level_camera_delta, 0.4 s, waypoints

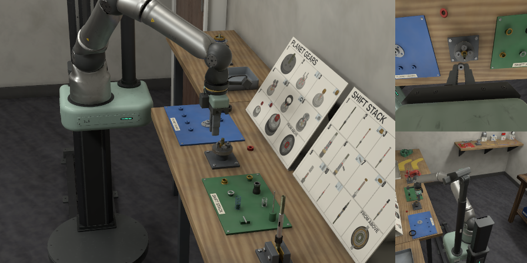R 72 771 1541, 0 100 1, 23 1 -97, 14. Base. Camera 865, 1 45 89, 100 -3 0

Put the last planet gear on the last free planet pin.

R508515490499500500486 B500500500
